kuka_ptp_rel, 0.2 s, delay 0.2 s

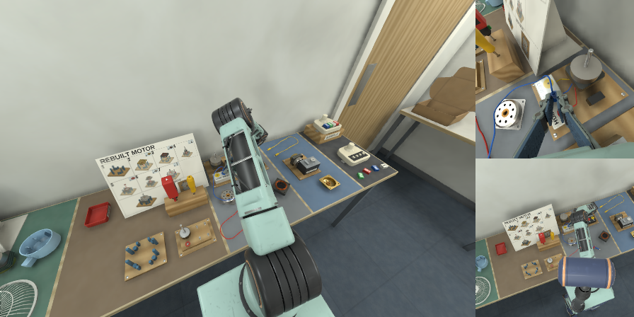R joints 6 66 -33 81 72 73 -143, 587 -98 64, 15 57 -81, 96 -27 -1, 10. Torso joints 437. Base. Camera -5 101 757, 65 -30 -70, -41 -91 0

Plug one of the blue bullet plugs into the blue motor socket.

PTP_REL {A1 0.01, A2 0.06, A3 0.01, A4 -0.10, A5 0.00, A6 0.01, A7 0.05}
GRIP(22.5)
